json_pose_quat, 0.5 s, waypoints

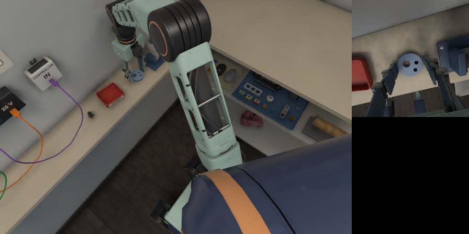R 534 -189 25, -1 0 -100, -1 -100 0, 60. Base. Camera 44 178 756, 28 -37 -89, -79 -61 0
{"arm": {"position": [0.534, -0.189, 0.025], "rotation": [0.002, 1.000, -0.003, -0.003], "gripper": 0.060}, "base": [0.000, 0.000, 0.000]}

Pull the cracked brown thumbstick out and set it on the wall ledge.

{"arm": {"position": [0.534, -0.189, 0.037], "rotation": [0.001, 1.000, -0.003, -0.003], "gripper": 0.072}}
